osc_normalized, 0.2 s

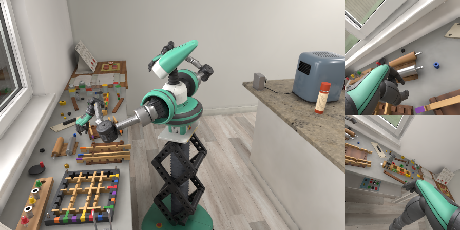R 320 -399 331, 1 1 -100, 99 17 1, 96, tips 15 -12 123, 21 106 124, 4 106 125, -13 107 122, -28 104 102. L 538 257 84, 0 1 -100, -59 -81 -1, 8, tips 15 -30 124, 15 -63 125, 6 -44 74, -10 -40 66, -22 -39 59. Base. Camera -580 1437 962, 35 -83 -44, -92 -39 -1

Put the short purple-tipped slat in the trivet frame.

[0.000, 0.000, 0.000, 0.000, 0.000, 0.000, -1.00, 0.000, 0.000, 0.000, 0.000, 0.000, 0.000, 0.000, 0.000, 0.000, 0.000, 0.000, 0.000, 0.000, 0.000, 0.000, 0.000, 0.000, 0.000, 0.000, 0.000, 0.000, 0.83, 0.000, 0.000, 0.000, 0.000, 0.000, 0.000, 0.000, 0.000, 0.000, 0.000, 0.000, 0.000, 0.000, 0.000, 0.000, 0.069, -0.160, -0.148]
